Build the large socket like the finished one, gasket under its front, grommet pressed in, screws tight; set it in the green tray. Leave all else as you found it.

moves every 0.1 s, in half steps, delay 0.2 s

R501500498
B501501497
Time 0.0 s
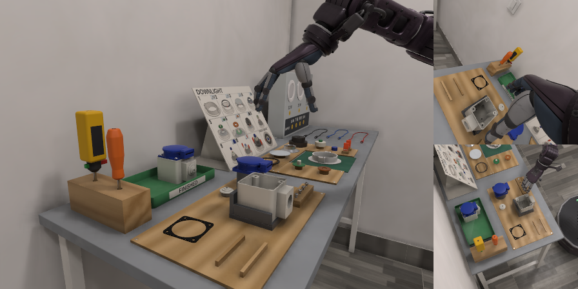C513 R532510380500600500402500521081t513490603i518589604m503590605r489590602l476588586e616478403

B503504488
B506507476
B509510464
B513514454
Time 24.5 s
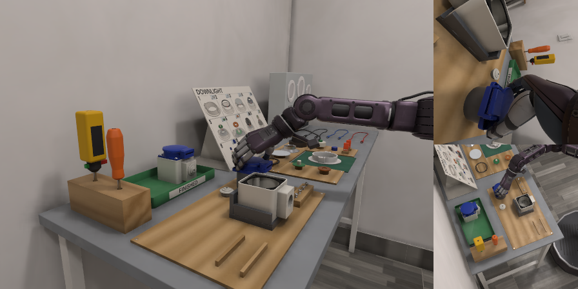C513 R522552426472582550413501451072t513495604i518581605m503578606r490577602l477569592e615517392

Rt501533499i500484500m500491499r500496500
Rt500529499i499484500
Rt499528498i499482500m500489499r501494500l500499500
hold
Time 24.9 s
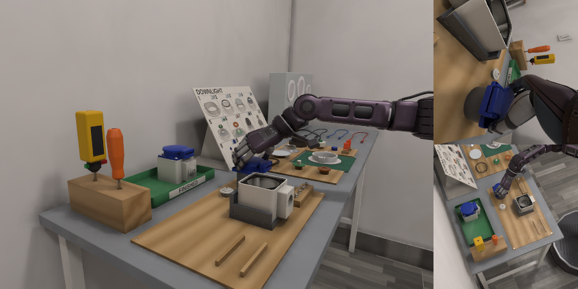C513 R523552426472582550413501451065t514501605i518579605m503578605r489578602l477575592e615517392

hold
R499472497r501494500e499482502
R499444497e501468503
R500426496e499462504
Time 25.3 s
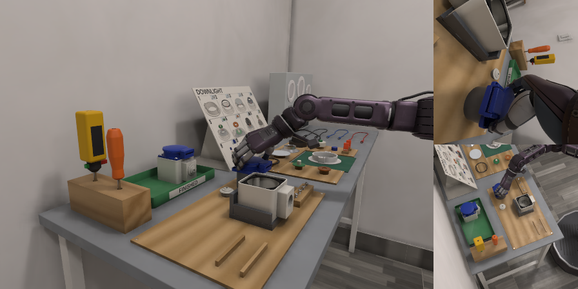C513 R522551426472582550413501451064t514501605i518578606m503577605r489578602l478571593e614516392

R501424492e501462503
R502420479
R500422461t498528498m501490499
R501448432
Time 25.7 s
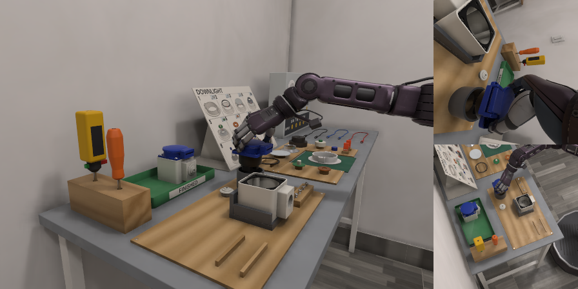C513 R523536425472582550413501451064t514501605i518578606m503577605r489578602l478571593e615509392

R504478409
R506498399
R505500396
R505502396
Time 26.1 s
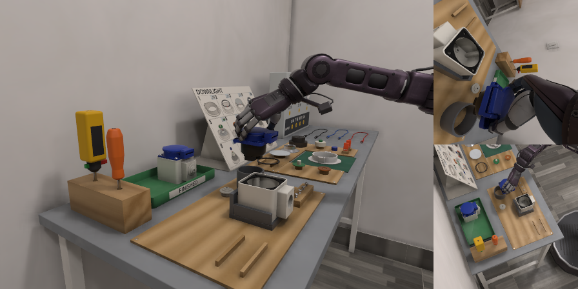C513 R523530409472582551413501451064t513501605i518578606m504577605r489578602l478572593e619505392

R505502396e504488500
R505502412
R504500431
R502500458
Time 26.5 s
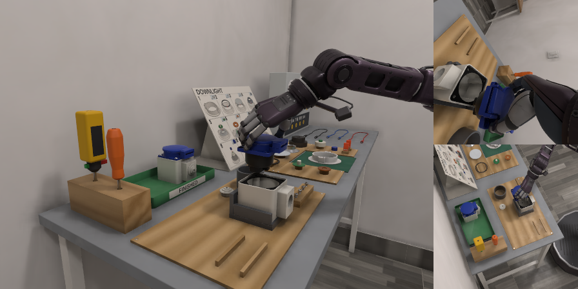C513 R524530390472581551413501451064t513501605i518578606m504577605r489578602l478572592e620503392

hold
hold
hold
hold
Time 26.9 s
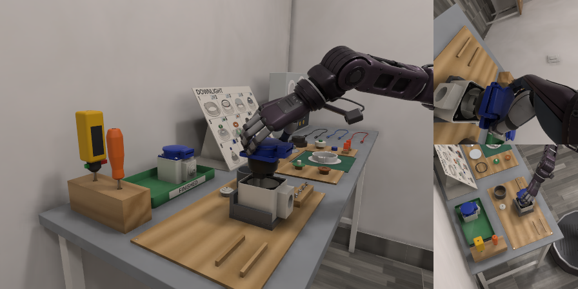C513 R524531385472582551413501451064t513501605i518578606m504577605r489578602l478573592e619503392

R501510496496498499500
R501522496492496499500t498528498r502493500
R501536496
R501542498
R501542496
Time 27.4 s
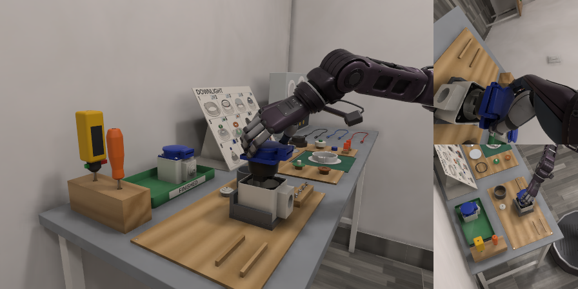C513 R524534385472583547414499450064t513501605i518578606m504577605r490578602l477573592e620506392

R499536497
R500532496499500504500
R499534497498500506500t503530498i501484500m501492499r500496500
R500534500497500503500
